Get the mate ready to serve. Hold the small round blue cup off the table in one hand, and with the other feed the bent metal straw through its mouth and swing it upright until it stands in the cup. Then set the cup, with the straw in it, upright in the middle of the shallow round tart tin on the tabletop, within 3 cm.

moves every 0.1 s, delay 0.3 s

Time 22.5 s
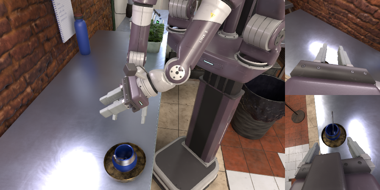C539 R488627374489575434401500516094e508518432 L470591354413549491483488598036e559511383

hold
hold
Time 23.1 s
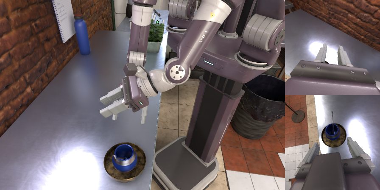C539 R488627374489575434401500516094e508518432 L470590354413549491483488598036e559511383

hold
hold
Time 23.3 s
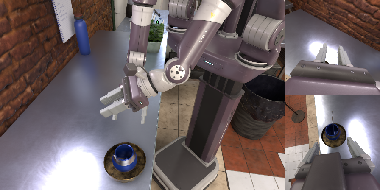C539 R488627374489575434401500516094e508518432 L470590354413549491483488598036e559511383

done
